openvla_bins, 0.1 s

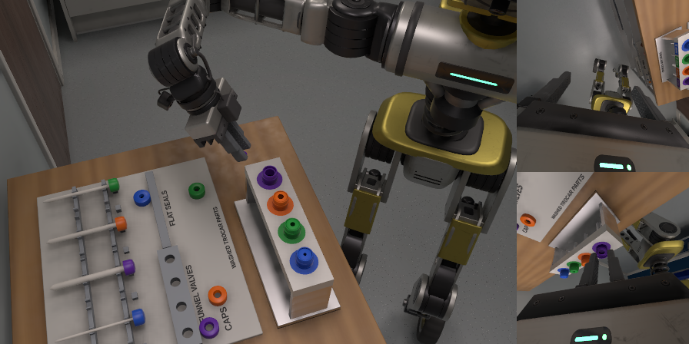R -30 -41 947, 48 62 62, 20 -77 61, 18. L 416 -3 672, 0 62 79, -93 -29 23, 110. Base. Camera 910, 0 -62 -79

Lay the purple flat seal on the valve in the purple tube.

132 130 127 128 128 128 39 128 128 128 128 128 128 255 128 128 128
